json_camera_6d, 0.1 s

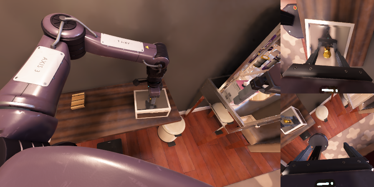R 337 31 315, 2 56 83, 96 21 -17, 110. L 65 21 653, 0 58 81, -9 -81 58, 60. Base. Head 17 53. Camera 1521, 1 -58 -81
{"right": {"position": [0.337, 0.031, 0.315], "rotation": [0.272, -0.799, 0.537, 0.962, 0.212, -0.172], "gripper": 0.110}, "left": {"position": [0.065, 0.021, 0.653], "rotation": [-0.996, 0.074, -0.054, -0.091, -0.810, 0.579], "gripper": 0.060}, "base": [0.000, 0.000, 0.000], "head": [0.299, 0.928]}

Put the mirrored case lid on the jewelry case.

{"right": {"position": [0.337, 0.031, 0.315], "rotation": [0.271, -0.798, 0.538, 0.962, 0.212, -0.170], "gripper": 0.110}, "left": {"position": [0.065, 0.004, 0.630], "rotation": [-0.996, 0.074, -0.055, -0.092, -0.810, 0.580], "gripper": 0.060}, "base": [0.000, 0.000, 0.000], "head": [0.299, 0.928]}
